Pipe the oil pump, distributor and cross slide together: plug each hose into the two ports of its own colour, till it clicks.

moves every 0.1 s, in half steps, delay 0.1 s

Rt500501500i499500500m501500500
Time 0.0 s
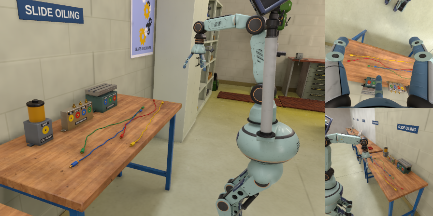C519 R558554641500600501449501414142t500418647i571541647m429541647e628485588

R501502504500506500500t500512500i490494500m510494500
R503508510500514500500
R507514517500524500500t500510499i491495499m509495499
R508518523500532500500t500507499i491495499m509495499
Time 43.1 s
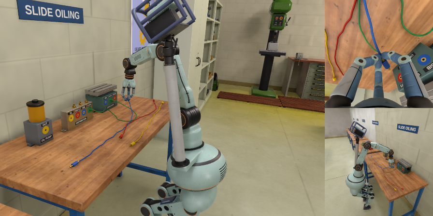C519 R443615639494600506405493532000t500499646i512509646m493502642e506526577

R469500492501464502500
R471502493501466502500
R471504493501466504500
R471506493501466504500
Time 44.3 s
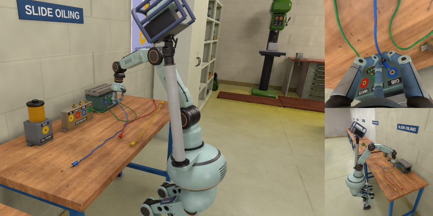C519 R425622637490599503402491484000t500499646i512509646m493502642e496533583

hold
R489502507499498498500t500512493
R480504511499496496500
R474504513498494494500
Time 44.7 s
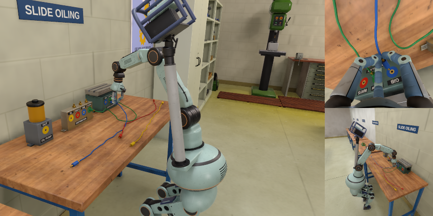C519 R423622638491600503402491483000t500499646i512509646m493502642e495533584

R474502511498494494500m510496494
R482502509
R489502507
R493504504i484489490
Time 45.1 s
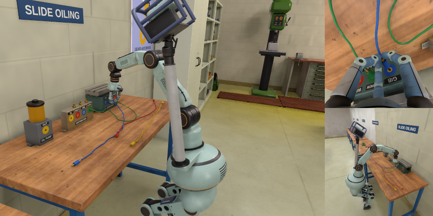C519 R419623640494600502402494480000t500499646i512509646m493502643e489538587

R493506504
R493506504
R495504503
R493500504
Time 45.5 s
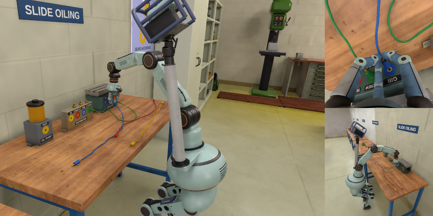C519 R417624641494600502402494480000t500499646i512509646m493502642e488540588

R490496503
Rt500514491i482488488m512495493
Rt500516489i479486486m514494491
Rt500518488i477485484m516493489
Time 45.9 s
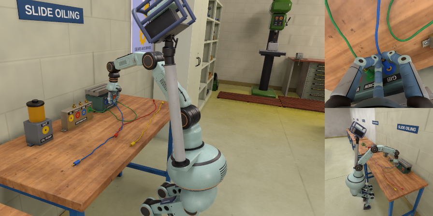C519 R417623641494600502402495480000t500498646i512508646m494501642e487540589

hold
R496500501501500502500t500521486i474484481m519491486
R496500501504500515500t500523483i471482477m522489482
R498502501510500529500t500524482i470481476m523489481
R500500500511500532500
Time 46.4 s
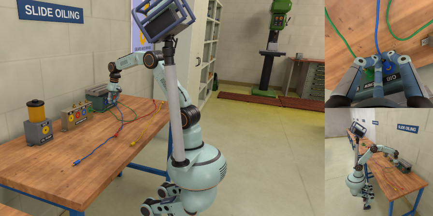C519 R416624642487599504403488480000t500498646i511508646m494501642e489539588

R498498499511500534500
R498498499512500536500
R496500499511500534500
R494500502511500534500
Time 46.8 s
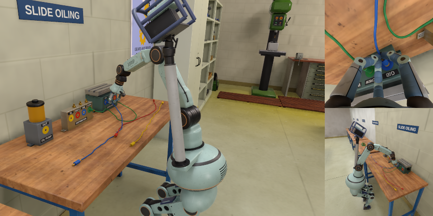C519 R416623641463592512409466477000t500498646i511507646m494501642e498531582

R492500502513502532500
R487496507510502522500
R478496510
R471496510t500523485i475486481m520492486
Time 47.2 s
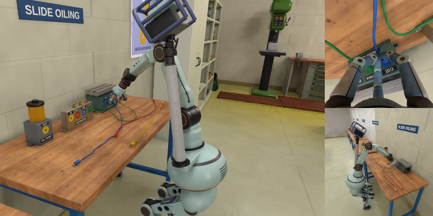C519 R415623642447583518416452475000t500496647i511506646m493500642e503527579

R468496511t500520488i479489486m516495490
R466494511t500519489i481491487m514496492
R462494514i479492486m515496491
Rt500523486i477493486m515496490
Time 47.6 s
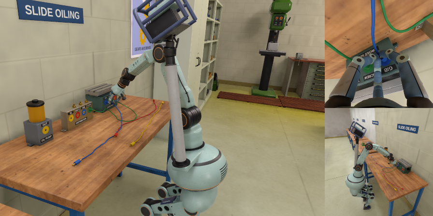C519 R413623642448583518416452475004t500491649i515500645m494498642e502528580

R473498509t500526484i474495486m516498490
R475498507i472496486m517498490
Rt500527483i471496485m518498489
R477498506i472494485m518497489
R488502503t500519488i478497490m512500494
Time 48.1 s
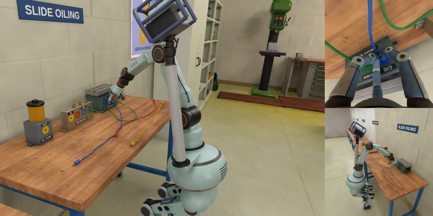C519 R412622643448583518416452475007t500491649i517497644m493496641e501529581

R500504500t500501495i490504497m499507501
R507506496501500502500t500489498i501510502m490512505
R513504495t500488499i503511503m489513505
R511500495t500489500i505511503m490513505
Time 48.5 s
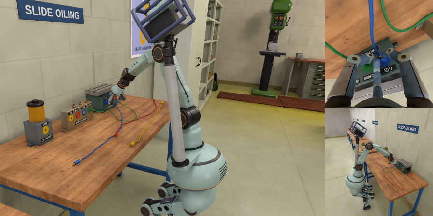C519 R413623642447583518416452475013t500485646i516503645m488502643e502528580

R507494496499500498500t500496500i502507501
R511474493496500493500i500503500m498502501
R514456484494498485500t500501500
R515458457495490483500
